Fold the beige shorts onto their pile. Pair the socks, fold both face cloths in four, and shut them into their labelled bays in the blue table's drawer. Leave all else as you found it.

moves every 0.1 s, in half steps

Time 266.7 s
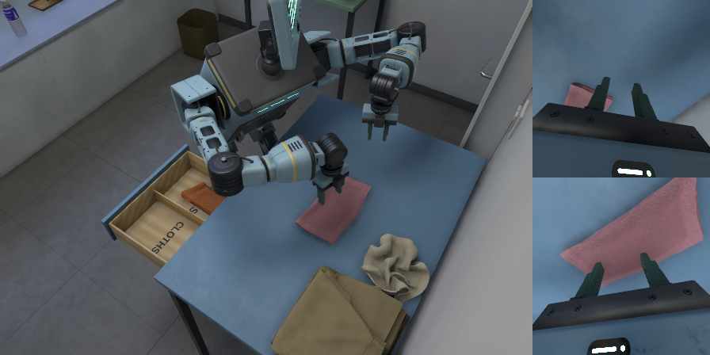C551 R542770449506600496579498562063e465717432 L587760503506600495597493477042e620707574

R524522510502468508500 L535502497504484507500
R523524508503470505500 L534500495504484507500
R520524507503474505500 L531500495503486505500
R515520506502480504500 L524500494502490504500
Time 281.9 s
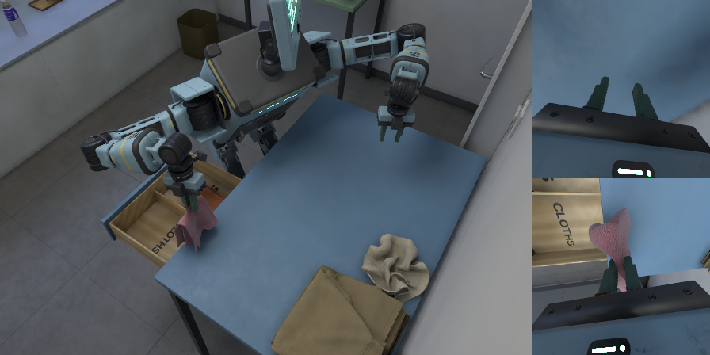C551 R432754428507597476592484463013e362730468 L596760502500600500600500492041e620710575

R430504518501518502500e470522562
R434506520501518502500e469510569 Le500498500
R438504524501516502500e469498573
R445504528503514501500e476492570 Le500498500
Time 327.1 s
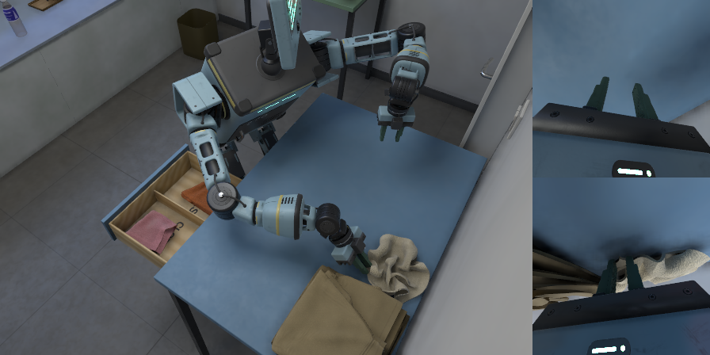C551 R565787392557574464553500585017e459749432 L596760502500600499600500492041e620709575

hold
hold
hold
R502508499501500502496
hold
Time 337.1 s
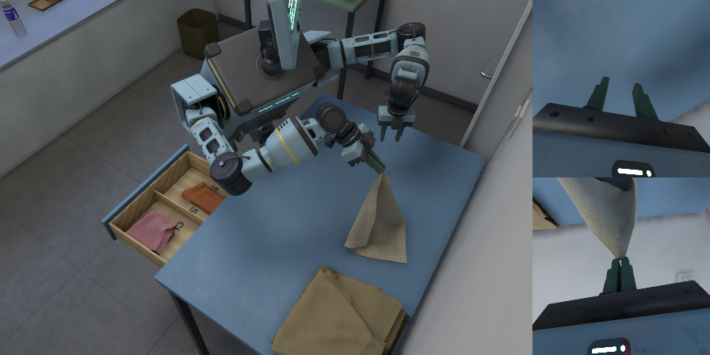C551 R572719435570566472537500593004e467718432 L596760502500600500600500492041e620709575

R518430533497488495500
R519428531496486493500e522472515
R518428529498486492500
R517430527498486492500
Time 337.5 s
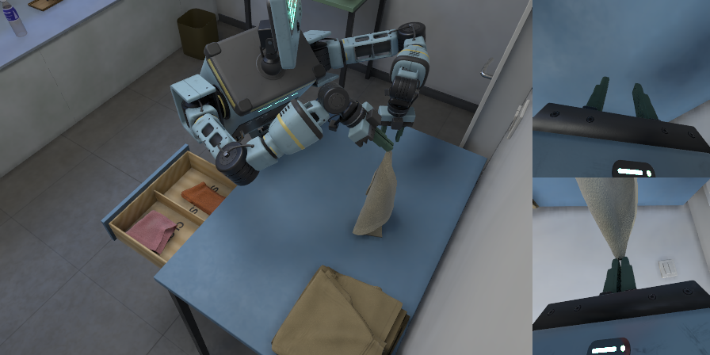C551 R576703442576562478528500596003e472712436 L596760502500600500600500492041e620709575

R518434524498486492500
R516440521498486492500
R513452516499488494500
R508464511500492496500
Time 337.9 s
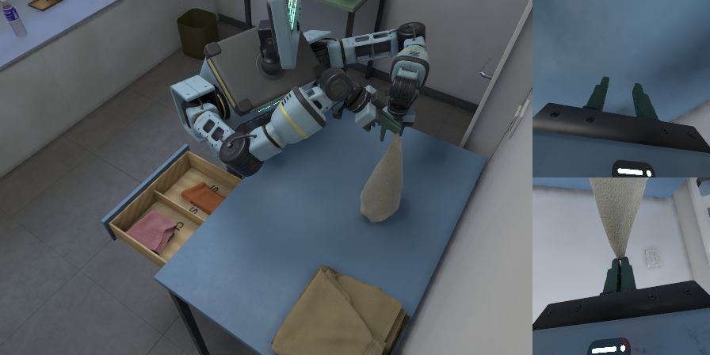C551 R579692446580558485518500598003e475706439 L596760502500600500600500492041e620709575

R506480506499496498500
hold
R499500498
R499500498
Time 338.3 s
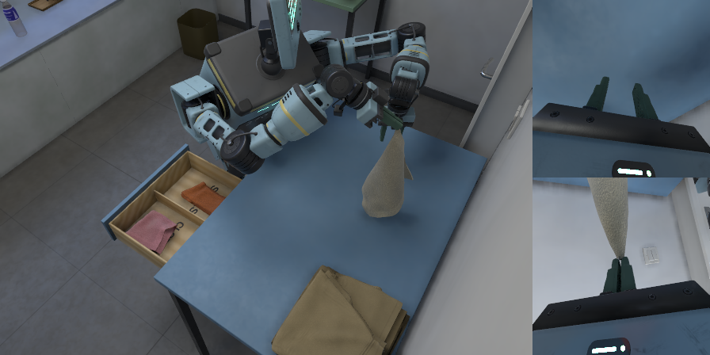C551 R579690447581558486517501598003e476705440 L596760502500600500600500492041e620709575

hold
hold
hold
hold
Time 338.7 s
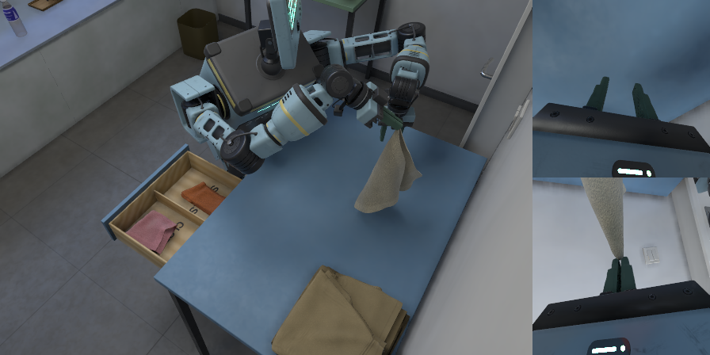C551 R579690447580558486517500598003e476705440 L596760502500600500600500492041e620709575

hold
hold
hold
hold
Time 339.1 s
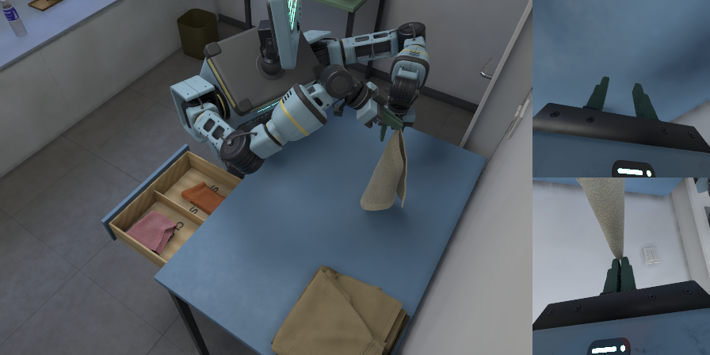C551 R579690447580558486517500598003e476705440 L596760502500600500600500492041e620709575

hold
hold
hold
hold
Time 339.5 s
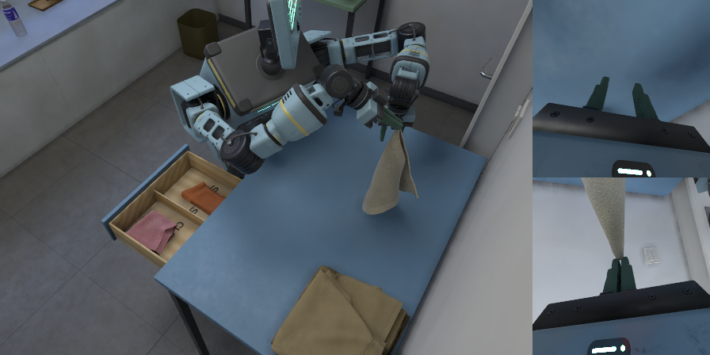C551 R579690447580558486517500598003e476705440 L596760502500600500600500492041e620709575

hold
hold
hold
hold
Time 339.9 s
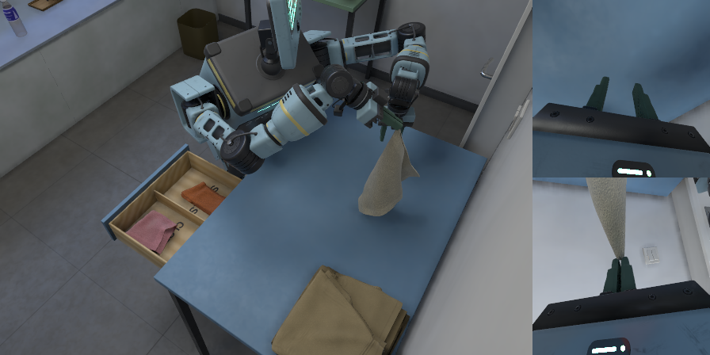C551 R579690447580558486517500598003e476705440 L596760502500600500600500492041e620709575

hold
hold
hold
hold
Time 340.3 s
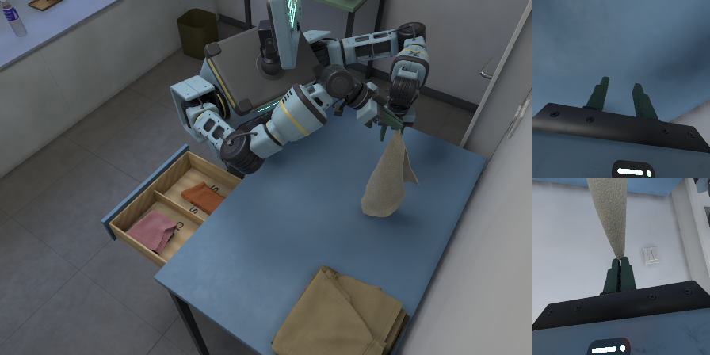C551 R579690447580558486517500598003e475705440 L596760502500600500600500492041e620709575

hold
hold
hold
hold
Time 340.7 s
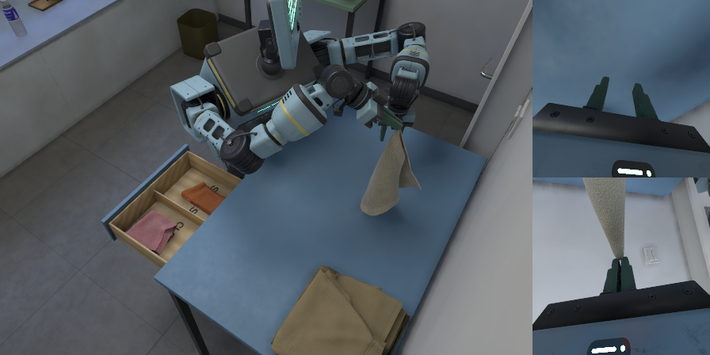C551 R579690447580558486517500598003e475705440 L596760502500600500600500492041e620709575

hold
hold
hold
L501494497494502501500
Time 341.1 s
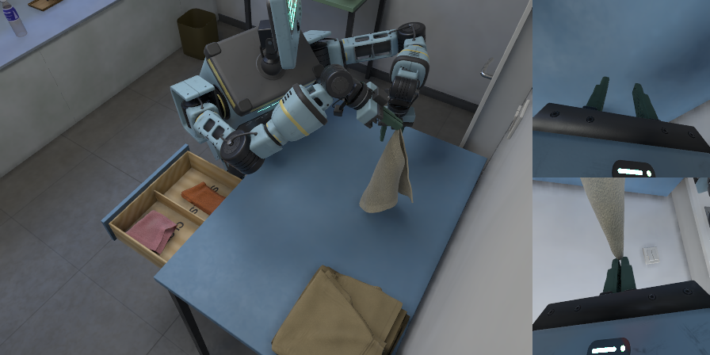C551 R579690447580558486517500598003e475705440 L596760502500600499600500491041e620709575

L502488495488502502500
L501482493481504503500
L501480488477506503500
L501476486472506504500
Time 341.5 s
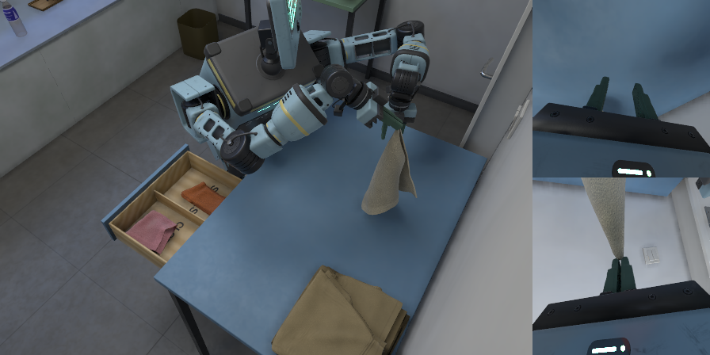C551 R579690447581558486517500598003e475705440 L596756500497599487599501488041e621710581

L501474486469506505503
L501472486469508505500
L501472486469508505504
L500472484467506506500
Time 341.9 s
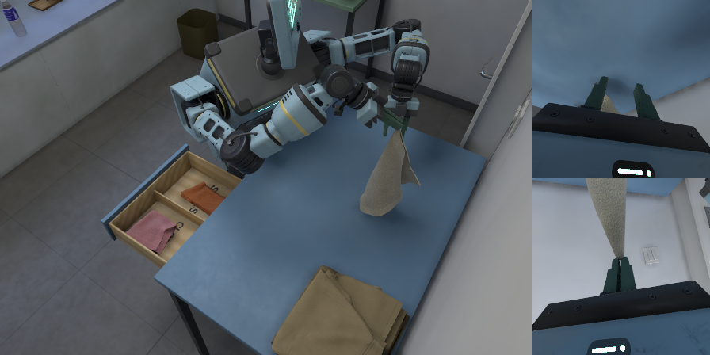C551 R579690447581558486517500598003e475705440 L597750496491592462598502482045e621713589

L499472485468506508500
L501472486470508507500
L501472486469508505503
L500472484469506505500
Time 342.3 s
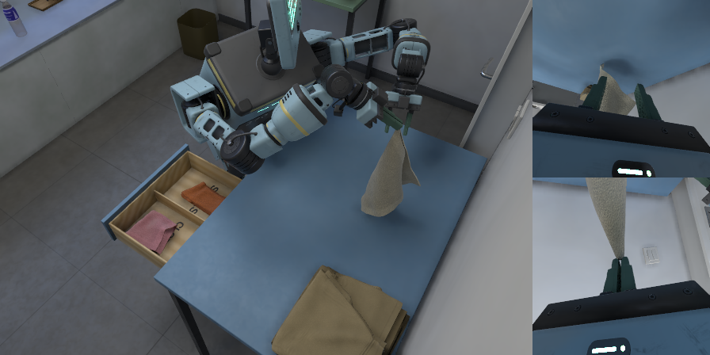C551 R579690447581558486517500598003e475705440 L597744493485580442597502477048e620717597

L501472486469506505500
L501474486471506505500
L501478488473506505500
L500482491478506505500
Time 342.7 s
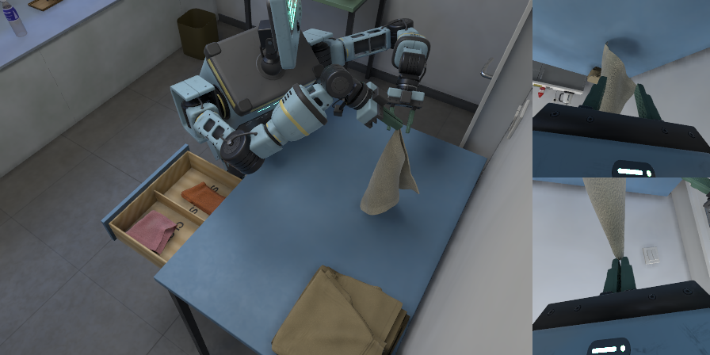C551 R579690447580558486517500598003e475705440 L597739490479568429596501473048e619720603

L501486493483504502503
L500492496
L499498498498500501500
L500500500
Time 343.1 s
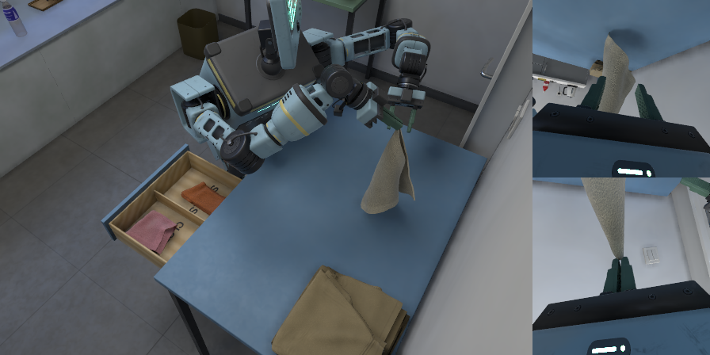C551 R579690447580558486517500598003e475705440 L597737489477562425596500471051e618721605

hold
hold
hold
hold
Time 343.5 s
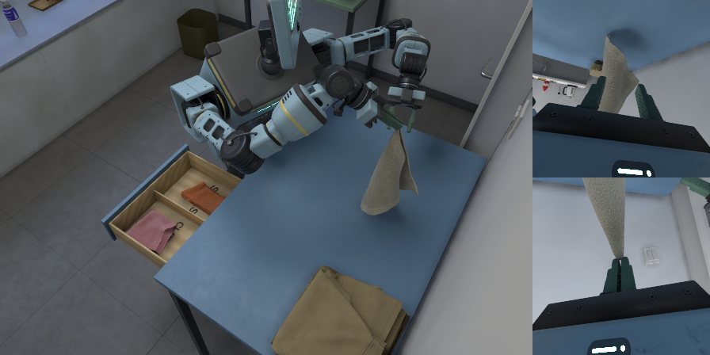C551 R579690447580558486517500598003e476705440 L597737489477562425596500471051e618721605

hold
hold
hold
hold
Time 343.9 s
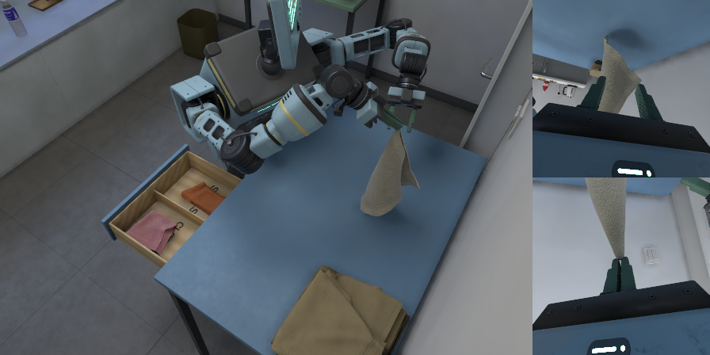C551 R579690447580558486517500598003e476705440 L597737489477562425596500471051e618721605

hold
hold
hold
R495500503500498500500 L501500497500504500500
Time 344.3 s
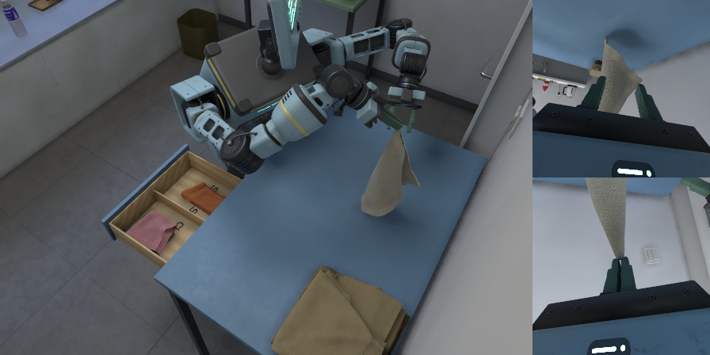C551 R579690447580558486517500598003e476705440 L597737489477562425596500471051e618721605

R489500506500496500500 L502502495500510500500
R483500507500494500500 L502504492500516500500
R478500510500492500500 L504504491500520500500
R474500512502492499500 L503504489500522500500
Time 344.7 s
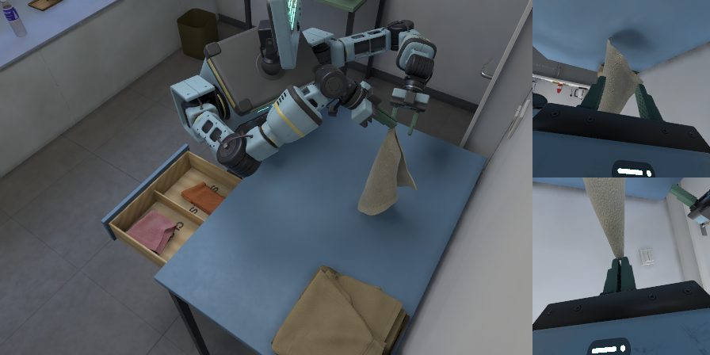C551 R575690449581557489513500599003e473706438 L598738488468562428591500459051e619721603

R474500512501492497500 L504502486498524501503
R474500514499490498500 L503504485500526500500
R474500514500490500500 L504506486500524500500e505494468
R473500513500490500500 L503506485500524500500e506494469
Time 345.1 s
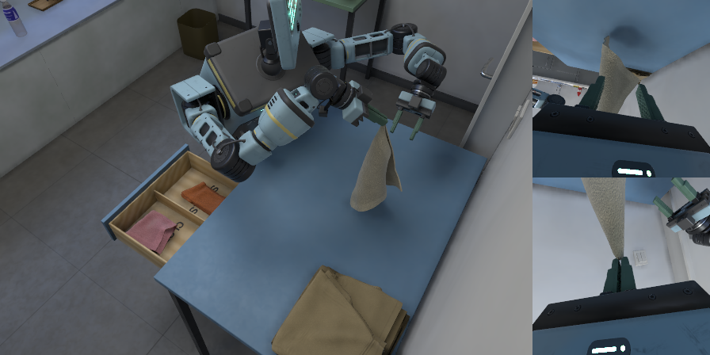C551 R570690451582556494507500600003e469708435 L598739485456562434583500445054e621721596

R473500513502490499500 L504504486500526500500e506496465
R473500513502492499500 L503506485500526500500
R475500513500492500500 L503508485500524500500
R475500513500490500500 L502508483499524498500
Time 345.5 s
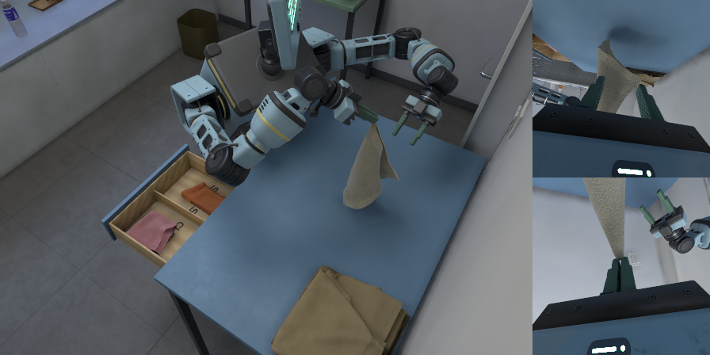C551 R564690454583556500500500600003e465710433 L599740481443561445570500429054e622721588

R474502514499490498500 L502506483499524498500
R473504513501492497500 L502506483500524500500
R474506512501492497500 L500508484500524500500
R475508513502492499500 L499510482500524500500
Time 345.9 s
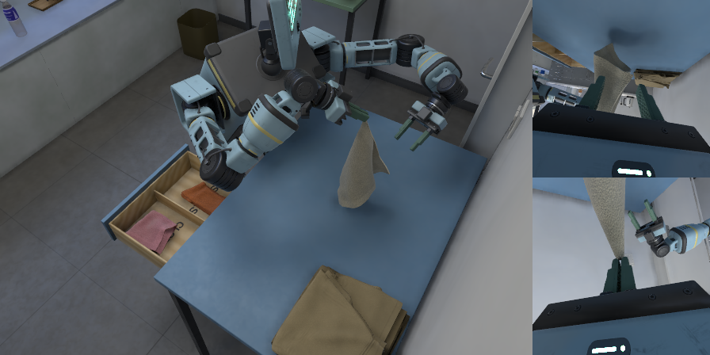C551 R558691457584554505494500600003e461713431 L599742478434561456556500417054e622722578

R474510512502492499500 L501510481500524500500
R474510512499492498500 L500508479500524500500
R474510512499492498500 L498510480502524499500
R477512512500492500500 L497510481502522499500
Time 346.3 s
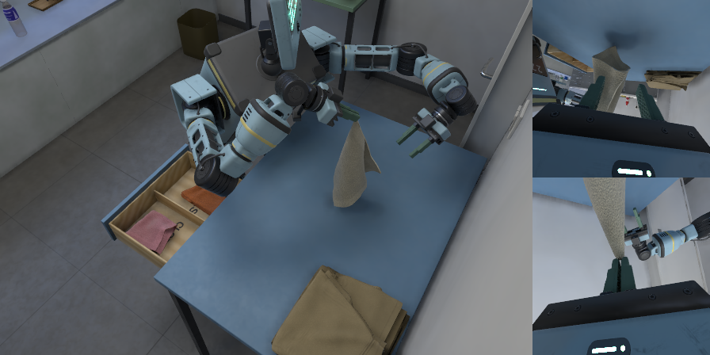C551 R553693459584554510488500599003e457716429 L599744474428562469540500408054e622723566

R478510510502492499500 L498508483500520500500e490496453
R482508510 L500506487500516500500
R488506507500496500500 L501504490500512500500
R495504503 L499502494
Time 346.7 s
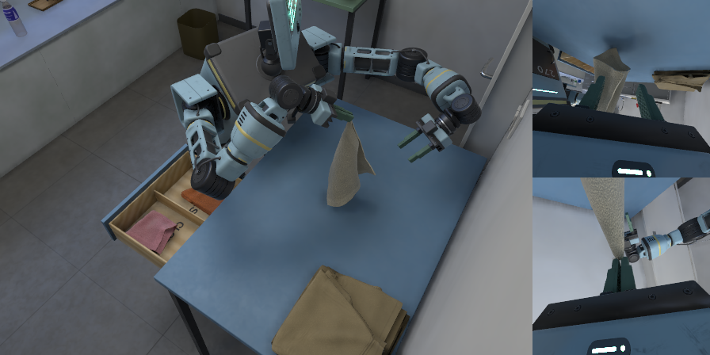C551 R550695461584553513484500599003e454718428 L599745471424561477529500404054e620722557

L499502498
hold
hold
hold
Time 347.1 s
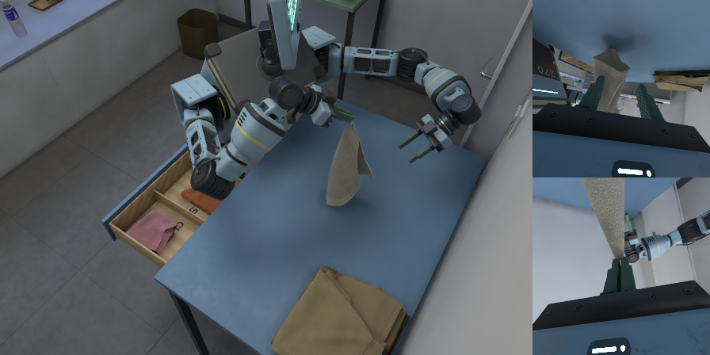C551 R550695461584553513484500599003e454719428 L599745471424561477529500404054e619722557

hold
hold
hold
hold
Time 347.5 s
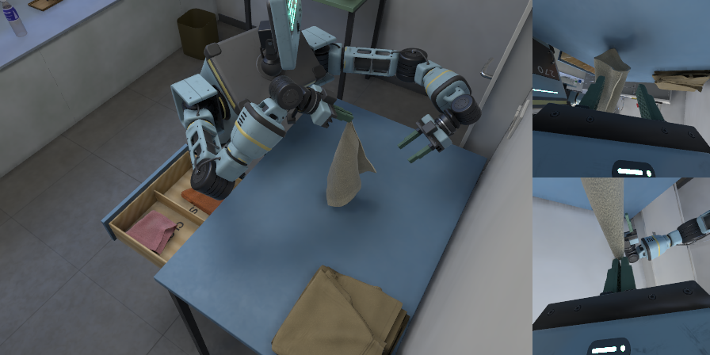C551 R550695461584553513484500599003e454719428 L599745471424561477529500404054e619722557

hold
hold
hold
hold
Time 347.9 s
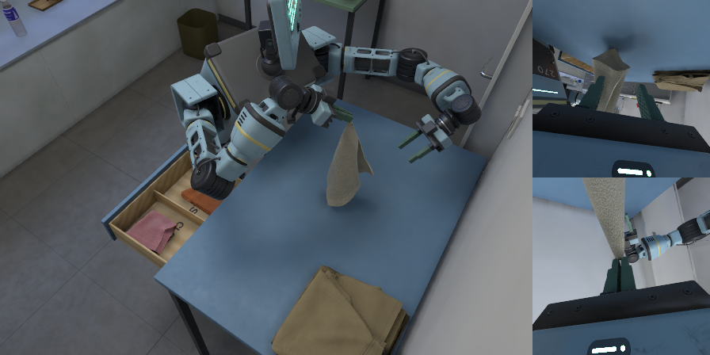C551 R550695461584553513484500599003e454719428 L599745471424561477529500404054e619722557

hold
hold
hold
hold
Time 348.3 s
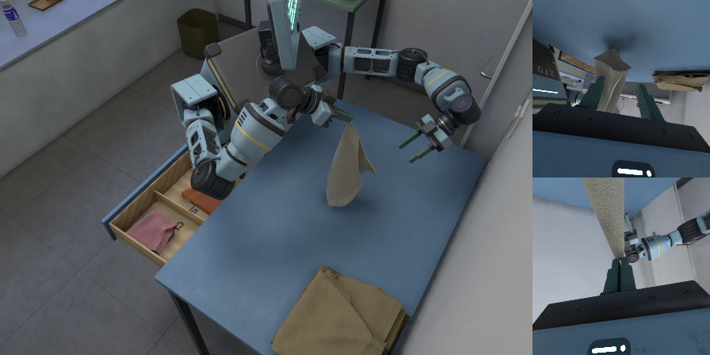C551 R550695461584553513484500599003e454719428 L599745471424561477529500404054e619722557

hold
hold
hold
hold
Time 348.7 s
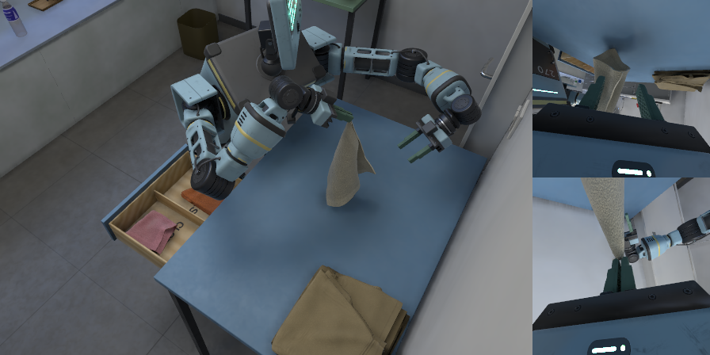C551 R550695461584553513484500599003e454719428 L599745471424561477529500404054e619722557

hold
hold
hold
hold
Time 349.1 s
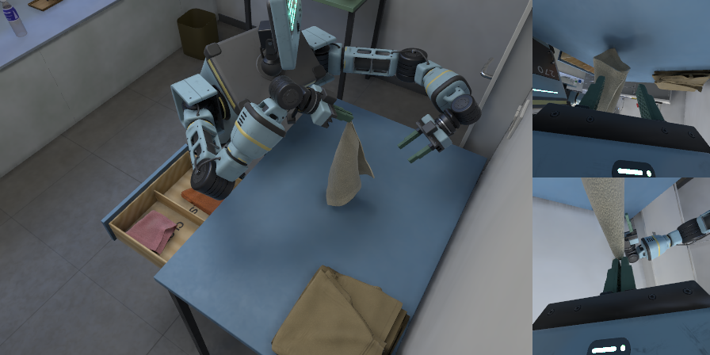C551 R550695461584553513484500599003e454719428 L599745471424561477529500404054e619722557

L498500492499506498500
L498500483500512496500
L494500476498518492500
L490500473500524491497
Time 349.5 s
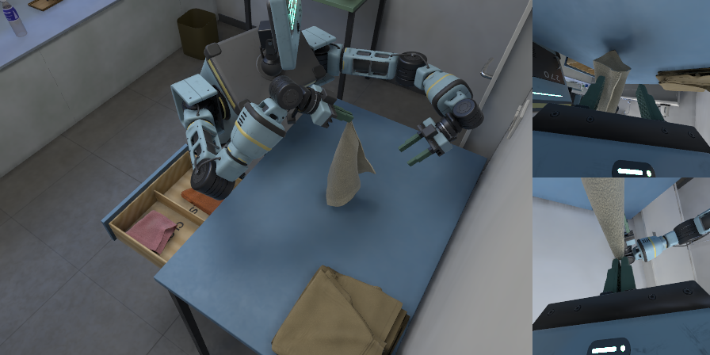C551 R550695461584553513484500599003e454719428 L598745467425564484519498402054e617722550

L487502473499528489500
L485502472499530489500
L482502476499530489500
L480502476498532488497
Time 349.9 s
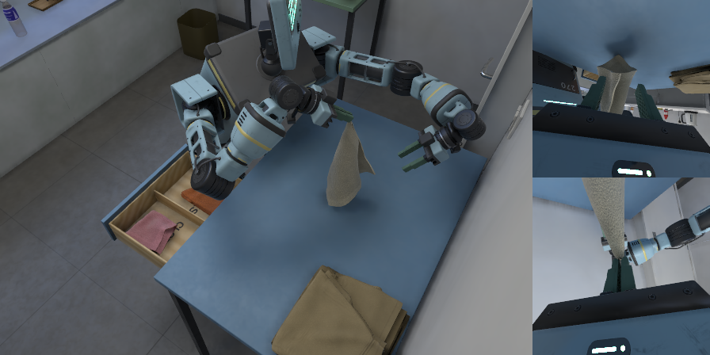C551 R550695461584553513484500599003e454719428 L595745461428569500497497400048e609719535

L480504479498532488500
L481504481499530489500
Re502500499 L483502486498524492500e454482452
L485502490499520494500e463480465
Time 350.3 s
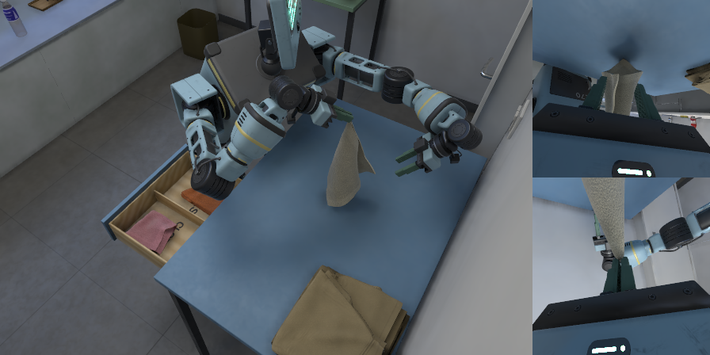C551 R550695461583553513484500599003e454719428 L591745458434574513476496403048e599716522

Re500498500 L486504492499516494500e462476468
L486506492499516494497e460474472
L484504491496518493500
L476510493496520493500
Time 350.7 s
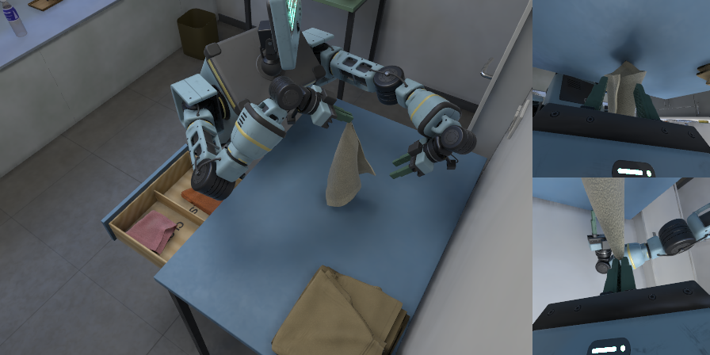C551 R550695461583553513484500599003e454719428 L588747456439577519465496406045e591712516

L468518499496520493500
L464524506496520493500
L468524508497516495500
L470522507498510496500
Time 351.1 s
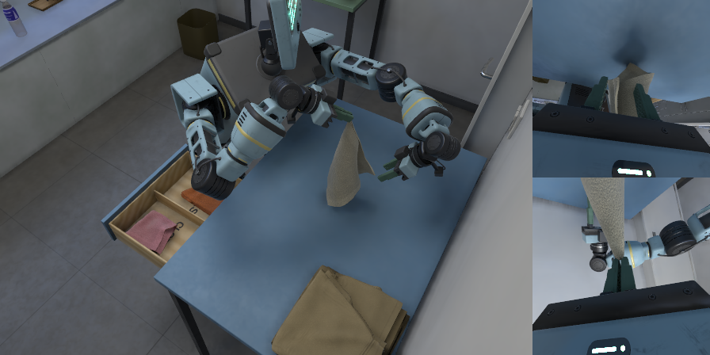C551 R550695461584553513484500599003e454719428 L580752457447580526451496413045e593710518

L473522508
L476520511499502498500
L477520512
L477518512e514492517
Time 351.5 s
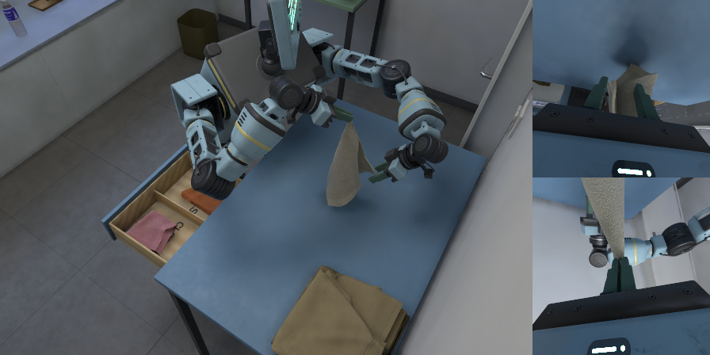C551 R550695461584553513484500599003e454719428 L575756459448581526450496414045e596710521

L481518510
L485516510
L488514511
L491510509
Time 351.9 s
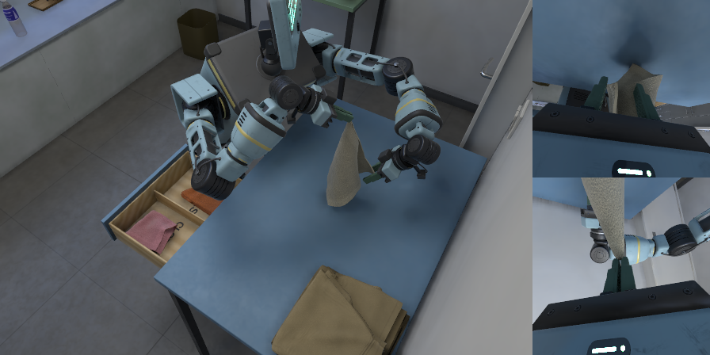C551 R550695461584553513484500599003e454719428 L572759462448581526450496414045e599709524

hold
hold
L500500500500500500493
L497500504
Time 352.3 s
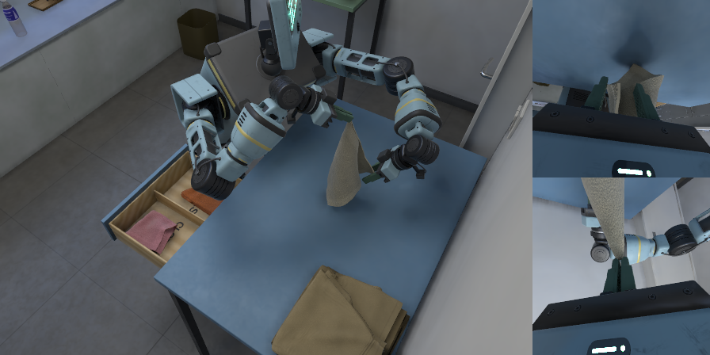C551 R550695461584553513484500599003e454719428 L571760462448581526450496414045e599710525

L497500506500500500485
L497502506
L497502506
hold
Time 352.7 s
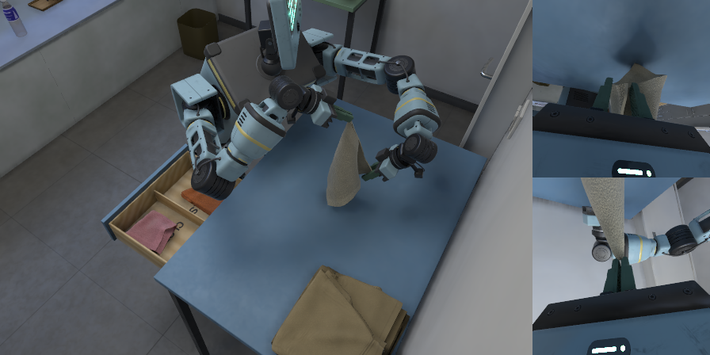C551 R550695461584553513484500599003e454719428 L570760464448581526450496414030e601709526

hold
hold
L501500502500500500488
hold
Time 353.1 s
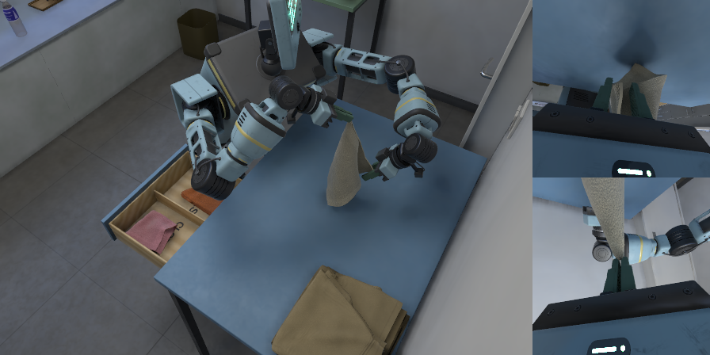C551 R550695461584553513484500599003e454719428 L571760464448581526450496414030e601709526

L500500500
hold
hold
hold
